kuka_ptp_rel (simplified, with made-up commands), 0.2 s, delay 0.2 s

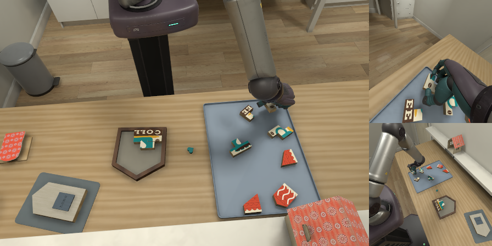R joints -34 64 1 87 -116 -43 66, 375 378 55, -24 -4 -97, -17 99 0, 26, tips 16 18 107, 16 75 108, 6 44 68, -10 40 61, -21 39 55. Torso joints 813. Base. Camera 856 9 750, -55 7 -83, 19 98 -4

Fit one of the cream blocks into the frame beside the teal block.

PTP_REL {A1 5.25, A2 -2.11, A3 2.74, A4 7.38, A5 21.16, A6 4.42, A7 -13.18}
GRIP(11.4)
SET_middle({middle_x 0.0, middle_y 0.0, middle_z -1.0})
SET_ring({ring_x 0.1, ring_y 0.9, ring_z -1.8})
SET_little({little_x -0.2, little_y 0.7, little_z -1.2})
